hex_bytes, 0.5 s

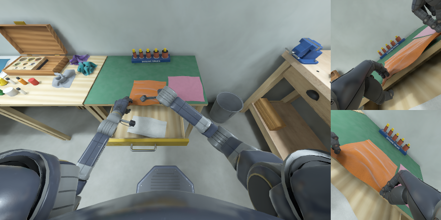R -23 544 423, -1 100 7, -11 -7 99, 0, tips 14 47 123, 23 45 124, 5 53 127, -10 43 56, -22 41 51. L -232 582 421, 5 83 56, -8 56 -83, 39, tips 15 -21 124, 24 -73 125, 7 -77 127, -10 -40 66, -21 -39 60. Base. Head 0 56. Camera 1400, 0 83 56, 100 0 0

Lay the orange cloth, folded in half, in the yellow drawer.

8007EE7FE800800800FFF8008008008008008008008008008008008008008008008078267F0800800800C3D8008008007F68137FD7FA83C7DC800800800800800800800800800800800
